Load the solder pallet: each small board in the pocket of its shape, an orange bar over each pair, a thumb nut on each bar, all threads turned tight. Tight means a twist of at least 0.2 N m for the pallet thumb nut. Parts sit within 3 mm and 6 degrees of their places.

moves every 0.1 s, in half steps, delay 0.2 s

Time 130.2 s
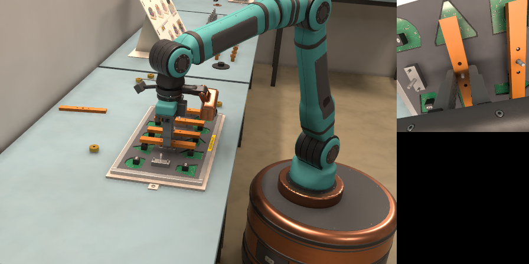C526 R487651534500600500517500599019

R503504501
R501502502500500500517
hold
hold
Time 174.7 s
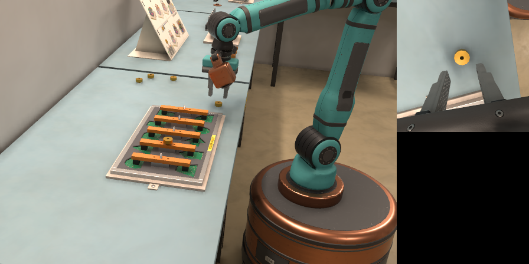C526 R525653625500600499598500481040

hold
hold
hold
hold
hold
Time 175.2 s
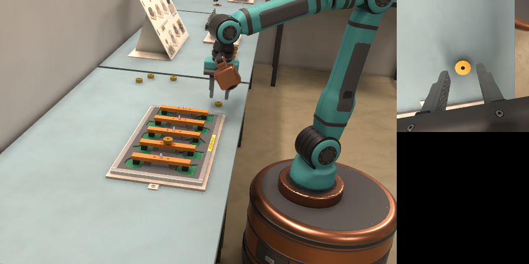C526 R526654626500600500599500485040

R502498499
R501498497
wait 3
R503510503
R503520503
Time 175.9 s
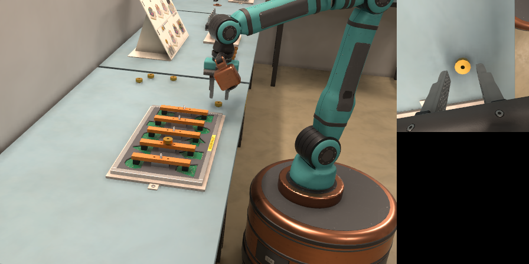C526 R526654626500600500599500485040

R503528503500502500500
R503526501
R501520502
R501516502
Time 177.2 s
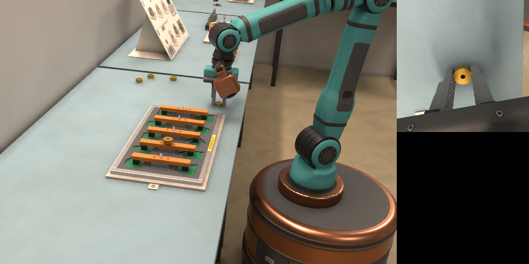C526 R526659626500600500599500484024

R468442446500454500500
R451446421500424500500
R440458405500400500500
R436468394500382500500
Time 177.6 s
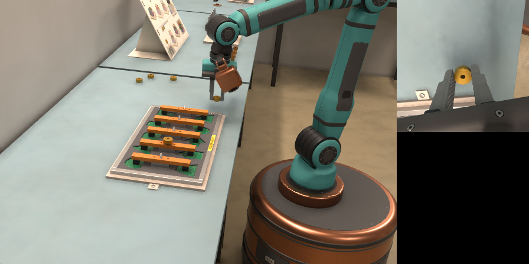C526 R521651619500600500600500506024

R433472391499376498500
R433474391499374498500
R433474391499374498500
R434474391498374501500
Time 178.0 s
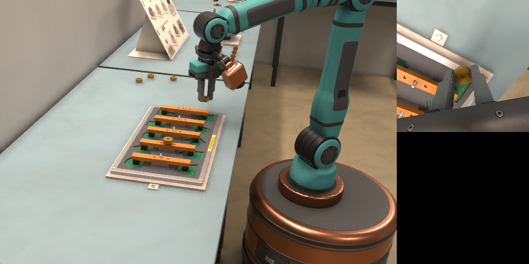C526 R510647601500600501573499568024

R435476392498374501500
R438480400498378501500
R445488412500384500500
R460500434500408500500
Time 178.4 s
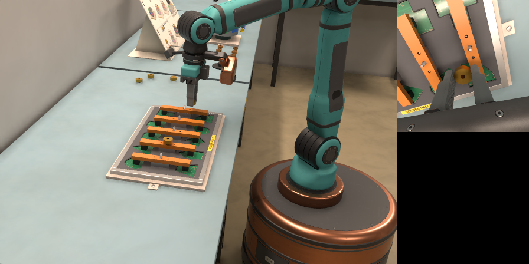C526 R500643583500600500510500600024

R475508458500434500500
R487508479498462501500
hold
hold
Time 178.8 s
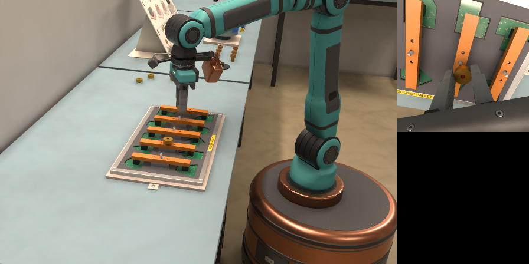C526 R494644574501600500466500594024

R503498501
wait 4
R503496503
hold
hold
R501502504
R499506503
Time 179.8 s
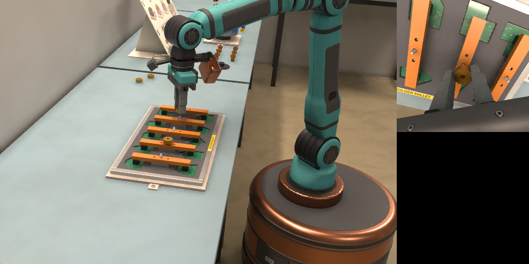C526 R494644574500600500463500593024

R499510503
R501510502
R503510503
R503510503
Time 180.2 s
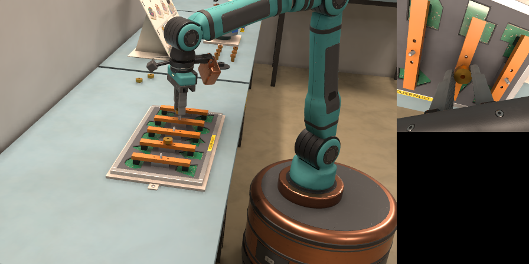C526 R493646574500600500463500593024

R503510501
R501512502
R501514502
R501510504502508499500
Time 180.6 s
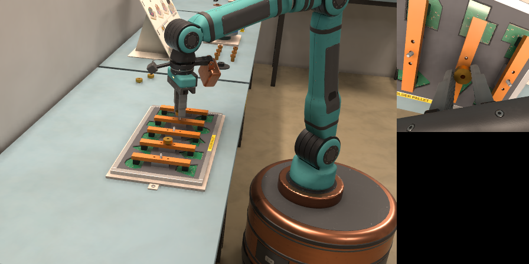C526 R494648574500600500463500593024

R503502503501546502500
R503500503501590502500
R503500503501626502500
R503500503500640500500
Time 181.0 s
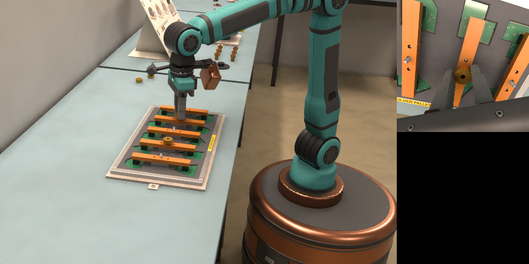C526 R493649574500600500492500600024

R503500503500644500500
R503500503500646500500
R503500503500646500500
R503500503500646500500
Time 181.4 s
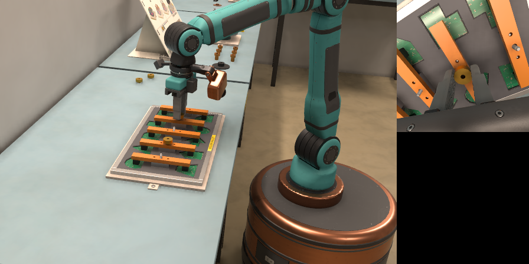C526 R493649574500600500559500580024

R503500503500646500500
R503500503500646500500
R503500503500646500500
R503500503500646500500
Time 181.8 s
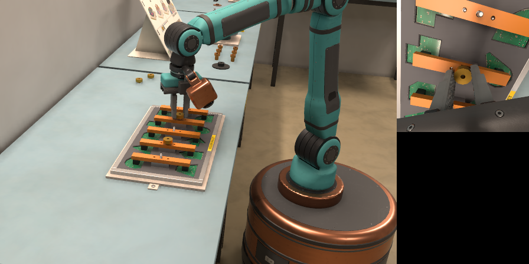C526 R494649574500600500600500500024

R503500503500646500500
R503500503500646500500
R503500503500646500500
R503500503500646500500
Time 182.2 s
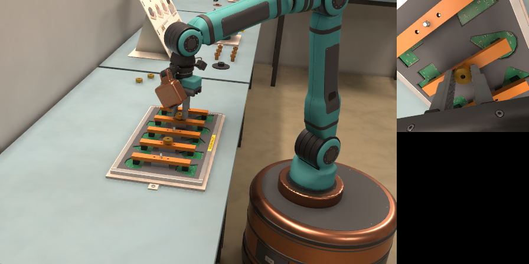C526 R494649574500600500575500433024

R501500504501646502500
R501500504501646502500
R501500504501646502500
R501500504500646500500
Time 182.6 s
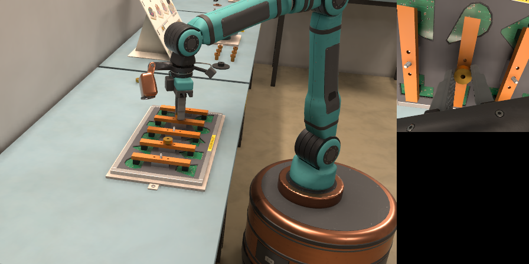C526 R494649574500600500491500400024

R501500504500646500500
R501500504500646500500
R501500504502646499500
R501500504502646499500
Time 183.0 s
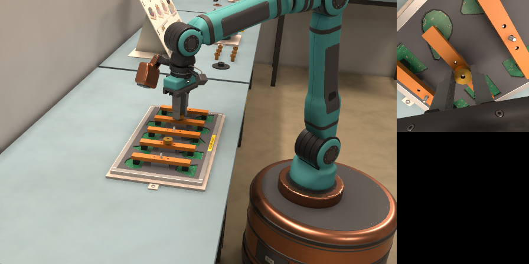C526 R494649574500600499427500432024

R501500504502646499500
R501500504502646499500
R501500504502646499500
R501500504502640499500
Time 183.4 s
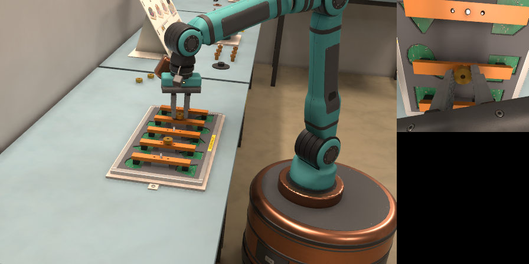C526 R494649574500600499400500508024

R501500504502608499500
R501500504502568499512
R501500504500534500500
hold
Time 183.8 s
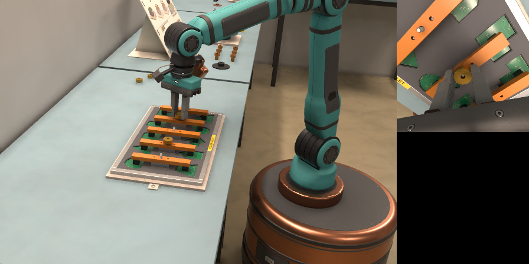C526 R493649574500600500426500567034

hold
R503496503500494500500
R503496501500456500500
R503496501500414500500
